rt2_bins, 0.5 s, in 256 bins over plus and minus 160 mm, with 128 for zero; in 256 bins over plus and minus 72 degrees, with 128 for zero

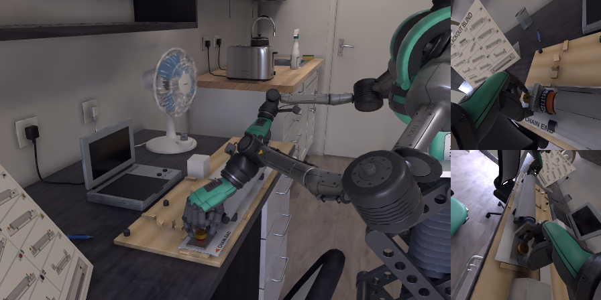R 510 -224 46, 2 10 -100, 19 98 10, 20, tips 15 22 125, 15 71 126, 7 44 74, -10 40 66, -21 39 60. L 501 300 46, 6 7 -100, -77 -63 -9, 21, tips 15 -22 124, 15 -72 125, 7 -44 74, -10 -40 66, -21 -39 59. Base. Camera 182 1004 511, 33 -89 -33, -94 -35 0

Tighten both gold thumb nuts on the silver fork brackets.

0 128 128 128 128 128 128 222 128 134 128 128 123 128 128 128 128 128 128 128 128 128 128 128 128 128 128 128 128 214 128 125 128 128 132 128 128 128 128 128 128 128 128 128 128 128 128 128
